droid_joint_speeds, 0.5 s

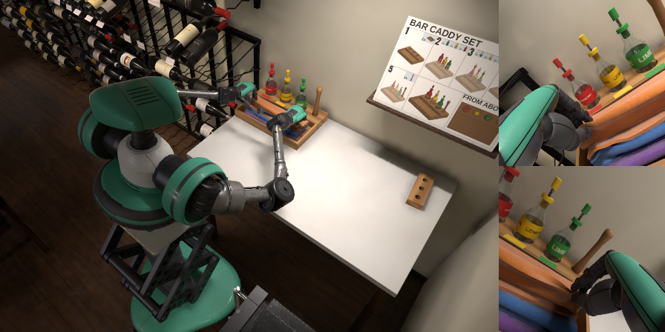R joints 61 26 -57 79 5 -51 58, 722 -114 96, 46 1 -89, 89 -1 46, 0, tips 16 36 125, 24 49 125, 6 51 126, -10 43 56, -22 42 51. L joints 79 34 -84 82 13 -50 77, 715 126 101, 46 0 -89, -89 -1 -46, 0, tips 15 -35 125, 25 -50 126, 6 -51 125, -10 -43 56, -22 -41 51. Torso joints 237. Base. Camera -304 -698 1169, 49 41 -77, 63 -77 -1

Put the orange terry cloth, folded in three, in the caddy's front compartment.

[-0.05, 0.00, 0.00, 0.00, -0.08, 0.04, 0.05, 1.00, 0.000, 0.000, 0.000, 0.000, 0.000, 0.000, 0.000, 0.000, 0.000, 0.000, 0.000, 0.000, 0.000, 0.000, 0.000, -0.05, 0.00, 0.00, 0.00, -0.10, 0.02, 0.07, 1.00, 0.000, 0.000, 0.000, 0.000, 0.000, 0.000, 0.000, 0.000, 0.000, 0.000, 0.000, 0.000, 0.000, 0.000, 0.000, 0.000, 0.000, 0.000, 0.000]
